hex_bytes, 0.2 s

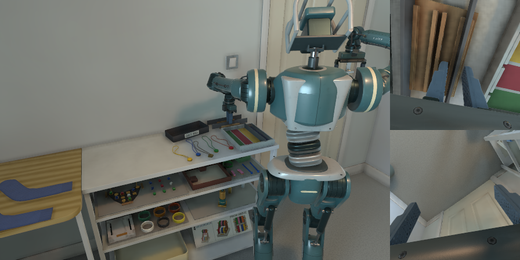R 765 402 1435, 0 100 0, -99 0 11, 110. L 190 737 1689, 0 100 1, 34 0 -94, 22. Base. Camera 779, -2 42 91, 100 4 0

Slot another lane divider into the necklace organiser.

8008008008008008000007FC804841800800800CBC800800800
